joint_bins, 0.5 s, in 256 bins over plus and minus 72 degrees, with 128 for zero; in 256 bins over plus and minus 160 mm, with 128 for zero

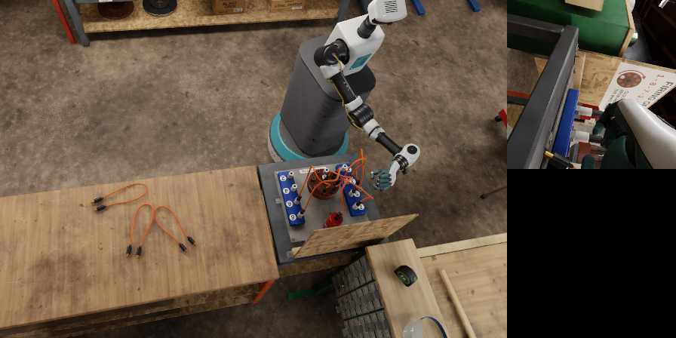R joints 63 -15 44 -89 -88 18, 652 -256 917, -34 -85 -40, 86 -46 23, 16, tips 17 25 106, 17 69 108, 6 43 74, -10 40 66, -21 39 60. Torso joints 203. Base. Camera 989 -1170 2387, -36 28 -89, 44 89 10

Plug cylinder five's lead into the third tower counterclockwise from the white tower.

123 127 130 124 127 130 42 128 128 128 128 128 128 128 128 128 128 128 128 128 128 128 128 128 128 128
